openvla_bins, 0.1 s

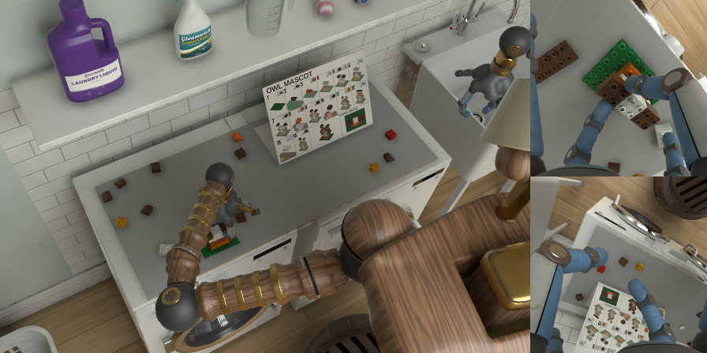R 653 -202 1730, -5 56 83, -97 18 -18, 44, tips 0 -32 179, 146 0 158, 0 32 179, -146 0 158. L -137 162 1807, -4 57 82, 48 73 -49, 30, tips 0 24 178, 123 0 175, 0 -25 178, -115 0 177. Base. Camera 1674, 5 -56 -83

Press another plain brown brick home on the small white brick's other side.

129 128 128 128 128 128 57 128 128 128 128 128 128 128 128 128 128 128 128 128 125 123 128 128 128 45 128 130 128 132 128 126 128 126 128 123 128 126 128 128 128
